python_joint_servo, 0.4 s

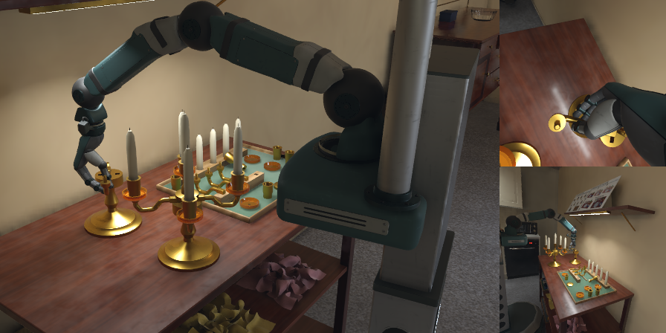R joints -2 65 61 53 -8, 660 27 915, -58 -10 -81, 80 14 -59, 4, tips 16 37 124, 25 56 125, 6 55 125. Torso joints 735. Base. Camera -178 981 1503, 38 -83 -40, -90 -43 2
arm.servo_j([-0.029, 1.131, 1.067, 0.928, -0.147])
arm.gripper.move(0.004)
arm.move_thumb(0.016, 0.037, 0.124)
arm.move_index(0.025, 0.056, 0.125)
arm.move_middle(0.006, 0.055, 0.125)
torso.move(0.735)
base.move(0.000, 0.000, 0.000)

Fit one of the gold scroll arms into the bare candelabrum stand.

arm.servo_j([-0.028, 1.134, 1.064, 0.927, -0.148])
arm.gripper.move(0.000)
arm.move_thumb(0.019, 0.056, 0.117)
arm.move_index(0.021, 0.044, 0.120)
arm.move_middle(0.005, 0.046, 0.120)
